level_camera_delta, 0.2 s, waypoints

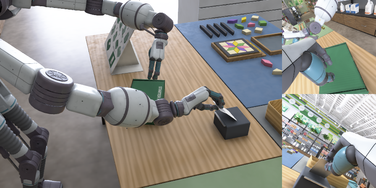R 289 790 1027, 80 56 19, 55 -83 13, 0, tips 21 47 153, 29 63 154, 6 65 154. L 21 784 1283, -23 97 -8, -6 7 100, 25, tips 21 -35 153, 30 -81 155, 6 -80 154. Base. Camera 941, -2 58 82, 100 4 0

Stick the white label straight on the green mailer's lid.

R479482505500502500500t501509497i500493497m500498499 L501501500500500500500t500500500i500500500m500500500 B500500500
